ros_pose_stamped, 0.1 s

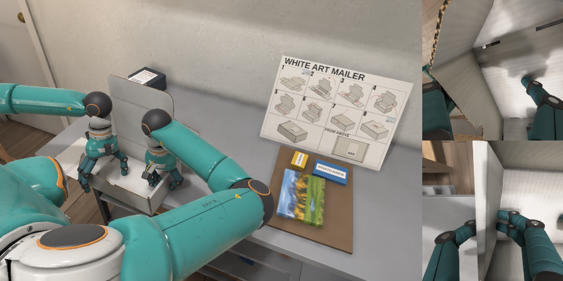R 422 -102 833, 2 -1 -100, -4 100 -1, 18, tips 0 -22 144, 12 15 145, -12 11 143. L 374 68 831, -22 -5 -97, 88 -43 -18, 104, tips 0 60 146, 12 -60 146, -12 -60 147. Base. Camera -47 -401 1503, 71 24 -67, 37 -93 5
right_pose: {position: {x: 0.4224, y: -0.1023, z: 0.8327}, orientation: {x: -0.020, y: 1.000, z: -0.004, w: 0.011}}
right_gripper: {position: 0.0178}
right_thumb: {thumb_x: 0.0000, thumb_y: -0.0219, thumb_z: 0.1439}
right_index: {index_x: 0.0115, index_y: 0.0147, index_z: 0.1446}
right_middle: {middle_x: -0.0115, middle_y: 0.0113, middle_z: 0.1428}
left_pose: {position: {x: 0.3744, y: 0.0680, z: 0.8308}, orientation: {x: -0.839, y: -0.532, z: 0.109, w: 0.039}}
left_gripper: {position: 0.1036}
left_thumb: {thumb_x: 0.0000, thumb_y: 0.0603, thumb_z: 0.1460}
left_index: {index_x: 0.0115, index_y: -0.0602, index_z: 0.1465}
left_middle: {middle_x: -0.0115, middle_y: -0.0605, middle_z: 0.1467}
base: {forward: 0.0000, left: 0.0000, turn_left: 0.000}

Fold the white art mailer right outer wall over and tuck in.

right_pose: {position: {x: 0.4210, y: -0.0993, z: 0.8306}, orientation: {x: -0.022, y: 1.000, z: -0.002, w: 0.007}}
right_gripper: {position: 0.0000}
right_thumb: {thumb_x: 0.0000, thumb_y: 0.0041, thumb_z: 0.1329}
right_index: {index_x: 0.0115, index_y: 0.0030, index_z: 0.1406}
right_middle: {middle_x: -0.0115, middle_y: -0.0054, middle_z: 0.1350}
left_pose: {position: {x: 0.3739, y: 0.0699, z: 0.8202}, orientation: {x: -0.835, y: -0.533, z: 0.121, w: 0.059}}
left_gripper: {position: 0.1148}
left_thumb: {thumb_x: 0.0000, thumb_y: 0.0723, thumb_z: 0.1440}
left_index: {index_x: 0.0115, index_y: -0.0601, index_z: 0.1470}
left_middle: {middle_x: -0.0115, middle_y: -0.0598, middle_z: 0.1464}
base: {forward: 0.0001, left: 0.0001, turn_left: 0.000}
